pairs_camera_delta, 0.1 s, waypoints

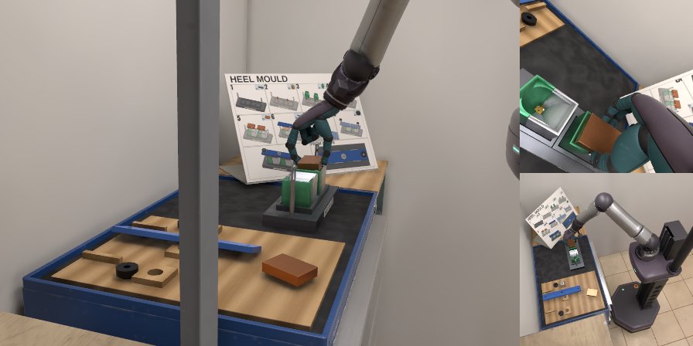R 116 -32 1147, 6 96 27, -95 -3 32, 43, tips 15 17 124, 23 75 125, 6 75 126, -10 43 56, -22 42 51. Base. Camera 357, 3 -97 -25

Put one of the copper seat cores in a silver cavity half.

position x=-3 y=+0 z=-2 rotation rx=-0.3 ry=+0.0 rz=+0.0 grip=-14 thumb thumb_x=+3 thumb_y=+33 thumb_z=-9 index index_x=-1 index_y=-17 index_z=-4 middle middle_x=+0 middle_y=-17 middle_z=-5 ring ring_x=+0 ring_y=-1 ring_z=+0 little little_x=+0 little_y=+0 little_z=+0 | base forward=+0 left=+0 turn_left=+0.0
